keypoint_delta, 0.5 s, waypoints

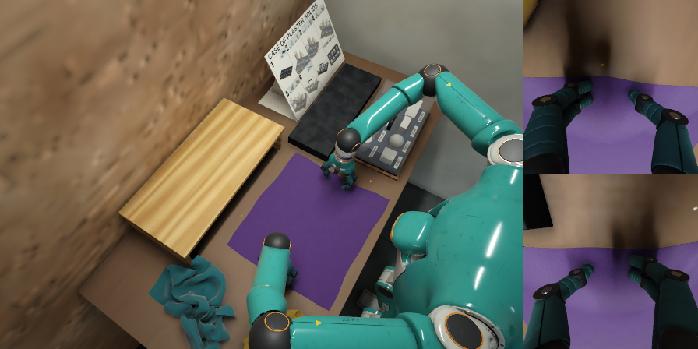R 229 1104 628, 0 100 -1, 85 0 -53, 49, tips 0 -34 146, 12 33 146, -12 32 147. L 8 1104 304, 0 100 0, -84 0 54, 50, tips 0 34 146, 12 -33 146, -12 -33 146. Base. Camera 1121, -3 86 51, 100 4 0

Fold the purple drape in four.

R500502501513500491486500508t500509500i500494501m500491500 L500502499513500492485500510t500491500i500508500m500509500 B500500500
